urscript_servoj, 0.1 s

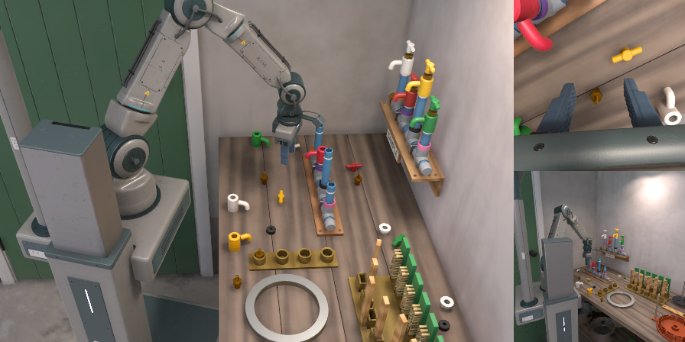R joints 30 33 -27 112 22 40 26, 349 -368 907, 0 0 -100, -99 12 0, 49. Torso joints 523. Base. Camera -893 -564 1898, 75 17 -64, 23 -97 1
servoj([0.5310, 0.5702, -0.4712, 1.9598, 0.3924, 0.6958, 0.4510])
rq_move(140)
set_torso([0.523])
set_base([0.000, 0.000, 0.0000])

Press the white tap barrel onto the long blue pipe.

servoj([0.5076, 0.5215, -0.4786, 2.1444, 0.4422, 0.5652, 0.4973])
set_base([0.000, 0.000, -0.0001])
